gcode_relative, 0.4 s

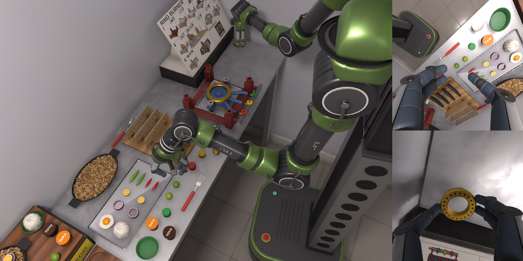R 482 -614 919, 0 0 -100, -26 96 0, 60, tips 0 -38 145, 12 39 147, -12 38 147. L 502 282 1074, 0 0 -100, 84 55 0, 39, tips 0 28 145, 12 -28 146, -12 -27 147. Base. Camera 180 736 2011, 25 -54 -80, -95 -31 -9

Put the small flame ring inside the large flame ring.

T1 G91 G1 X3.1 Y104.9 Z18.9 A-0.2 B-0.3 C0.3 S45.4
T2 G91 G1 X-0.1 Y0.6 Z-0.1
